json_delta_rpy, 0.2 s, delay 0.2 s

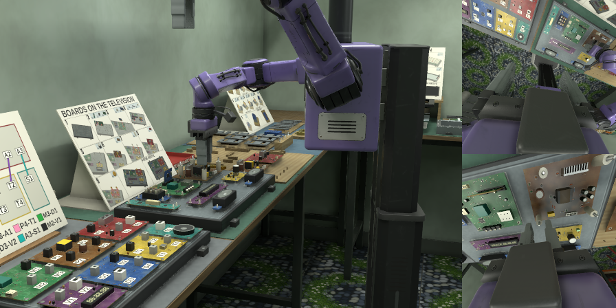R 416 -119 903, 0 0 -100, -21 -98 0, 26. L 407 196 1287, 0 0 -100, 0 -100 0, 94. Base. Camera 133 1513 1275, 12 -97 -21, -99 -13 1

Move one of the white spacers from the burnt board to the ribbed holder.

{"right": {"position": {"x": -1.0, "y": 0.5, "z": -13.8}}}
